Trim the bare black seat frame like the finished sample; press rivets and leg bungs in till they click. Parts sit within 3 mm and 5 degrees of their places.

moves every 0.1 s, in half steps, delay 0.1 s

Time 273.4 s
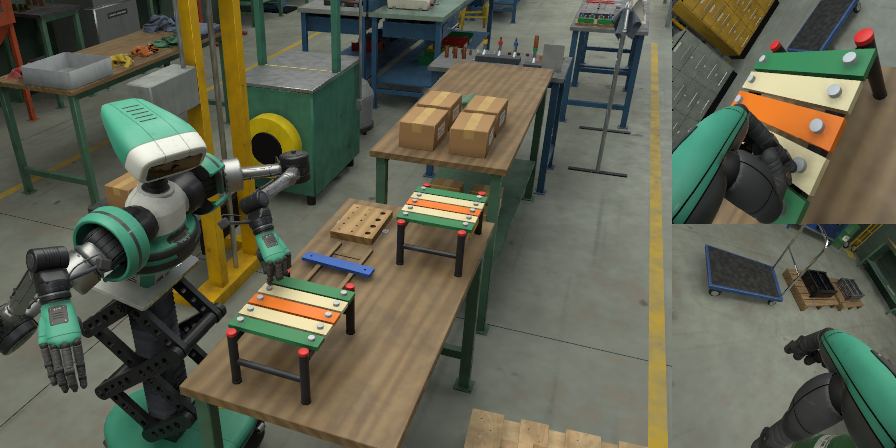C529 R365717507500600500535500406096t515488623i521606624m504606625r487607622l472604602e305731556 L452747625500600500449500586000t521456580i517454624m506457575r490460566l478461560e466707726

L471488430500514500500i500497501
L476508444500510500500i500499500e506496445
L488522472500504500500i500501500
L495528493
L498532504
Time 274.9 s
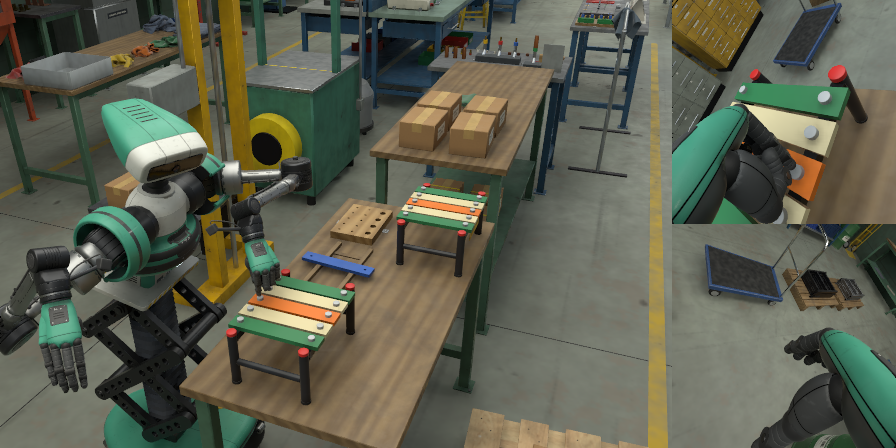C529 R365717506500600500535500406096t515488623i521606624m504606625r487607622l472604602e305730556 L444745607500600500458500591000t521456580i517450625m506457575r490460566l478461560e467706705

L488524472498506501500
L498528494
L498532504500500500500
L499534506i500498501
L499532506
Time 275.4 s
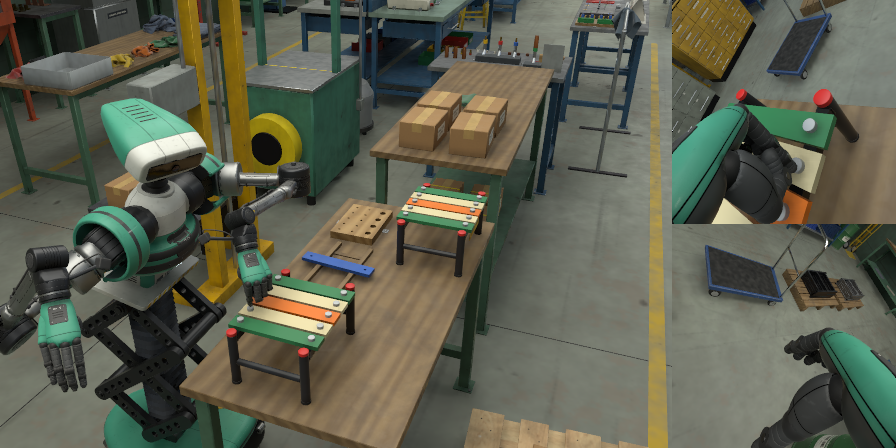C529 R364717507500600500535500406096t515488623i521606624m504606625r487607622l472604602e305730556 L441747600501600498461502592000t521457580i518456623m506457575r490460566l478461560e467707702

hold
Li499496502
L497526507i499494502
L496506505
L494486495506502501500i499492503
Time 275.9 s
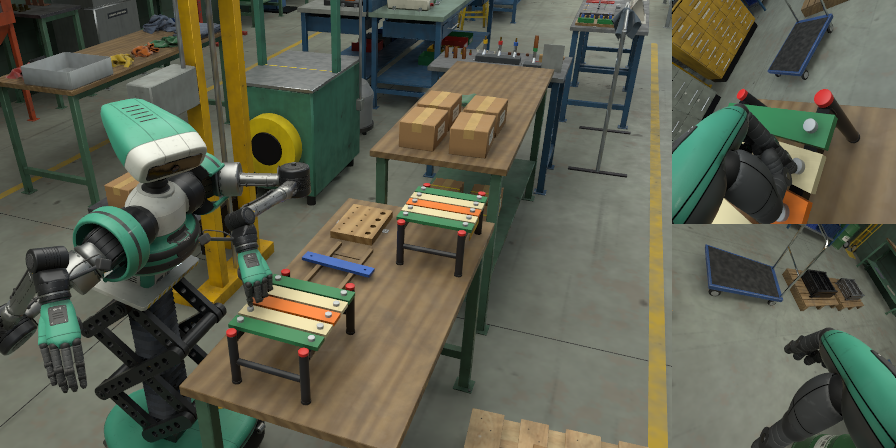C529 R364717507500600500535500406096t515488623i521606624m504606625r487607622l472604602e305731556 L441747600500600499461501592000t521457580i518456623m506457575r490460566l478461560e467707701

L482482459503508501500i499495502
L472488432499512498500i499498501e483488434
L476508444499510498500i500502499
L488520472
L498528494
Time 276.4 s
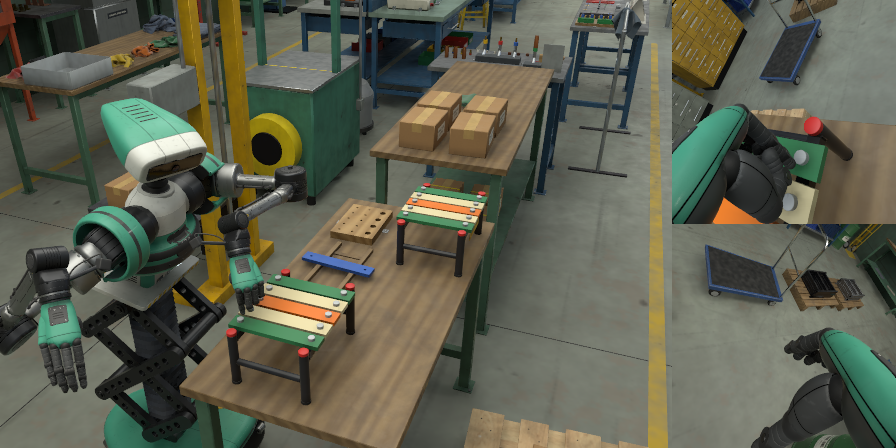C529 R364717506500600500535500406096t515488623i521606624m504606625r487607622l472604602e305730556 L436747589501600500468500595000t521456580i517452624m506457575r490460566l478461560e464706690

L499532503i500500501
L499532506501500502500i500498501
L499530506
hold
Li499495502
